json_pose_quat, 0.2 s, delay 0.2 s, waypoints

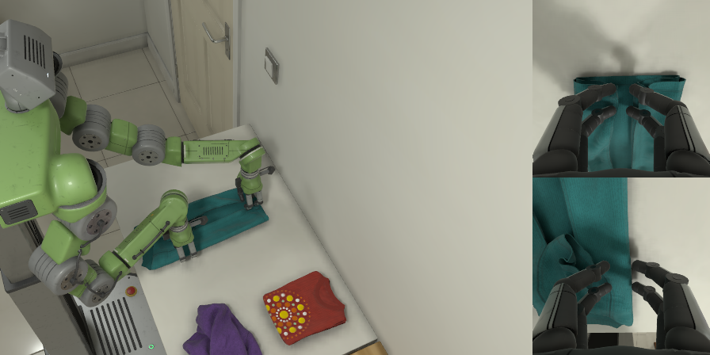R 328 -94 30, 5 0 -100, 0 -100 0, 30, tips 19 -23 147, 18 23 146, -18 23 147, -18 -23 147. L 598 -1 23, 0 -3 -100, 0 -100 3, 17, tips 18 18 145, 18 -15 144, -18 -15 144, -18 15 144. Base. Camera 91 -1032 1658, 29 53 -79, 90 -43 5
{"right": {"position": [0.328, -0.094, 0.030], "rotation": [0.002, -1.000, 0.001, -0.027], "gripper": 0.030, "thumb": [0.019, -0.023, 0.147], "index": [0.018, 0.023, 0.146], "middle": [-0.018, 0.023, 0.147], "ring": [-0.018, -0.023, 0.147]}, "left": {"position": [0.598, -0.001, 0.023], "rotation": [0.016, 1.000, -0.001, -0.002], "gripper": 0.017, "thumb": [0.018, 0.018, 0.145], "index": [0.018, -0.015, 0.144], "middle": [-0.018, -0.015, 0.144], "ring": [-0.018, 0.015, 0.144]}, "base": [0.000, 0.000, 0.000]}

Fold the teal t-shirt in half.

{"right": {"position": [0.328, -0.098, 0.030], "rotation": [0.001, -1.000, 0.001, -0.027], "gripper": 0.031, "index": [0.018, 0.024, 0.146], "ring": [-0.018, -0.024, 0.146]}, "left": {"position": [0.598, -0.003, 0.023], "rotation": [0.013, 1.000, 0.000, -0.001], "gripper": 0.020, "index": [0.018, -0.018, 0.146], "middle": [-0.018, -0.018, 0.146], "ring": [-0.018, 0.018, 0.146]}}
